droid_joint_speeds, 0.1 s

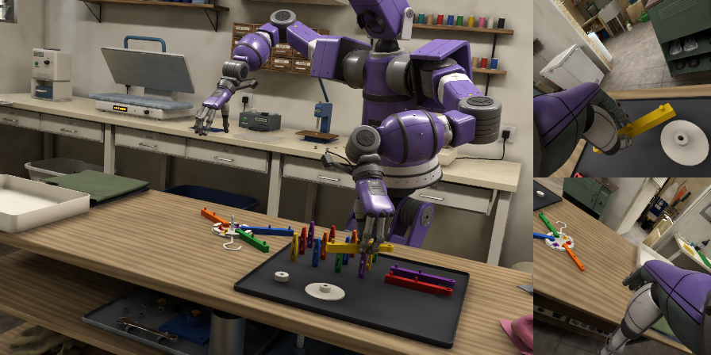R joints 21 116 -35 121 97 -17 4, 370 -389 221, 0 0 -100, 95 30 0, 96, tips 15 -12 123, 21 106 124, 4 106 125, -13 107 122. L joints 80 56 -81 85 39 -83 102, 528 413 115, 1 2 -100, -41 -91 -2, 8, tips 15 -33 124, 26 -55 126, 7 -57 126, -10 -38 58. Torso joints 507. Base. Camera 1414 1124 489, -63 -75 -22, -77 63 9

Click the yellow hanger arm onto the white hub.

[0.00, 0.00, 0.00, 0.00, 0.00, 0.00, 0.00, 0.00, 0.000, 0.000, 0.000, 0.000, 0.000, 0.000, 0.000, 0.000, 0.000, 0.000, 0.000, 0.000, -0.02, -0.60, 0.17, -0.26, 0.11, -0.88, 0.83, 1.00, 0.000, 0.000, 0.000, 0.000, 0.000, 0.000, 0.000, 0.000, 0.000, 0.000, 0.000, 0.000, 0.000, 0.000, 0.000, 0.00]
